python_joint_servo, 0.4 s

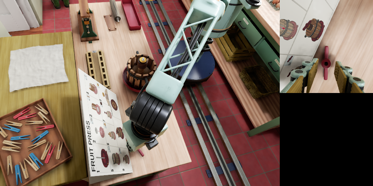R joints -47 76 39 0 65 120, 775 788 67, 0 -1 -100, -96 -29 0, 42. Torso joints 143. Camera 889 945 816, -21 -45 -87, -96 25 11
arm.servo_j([-0.815, 1.330, 0.677, -0.006, 1.142, 2.090])
arm.gripper.move(0.042)
torso.move(0.143)

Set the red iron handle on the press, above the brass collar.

arm.servo_j([-0.813, 1.323, 0.700, -0.002, 1.116, 2.091])
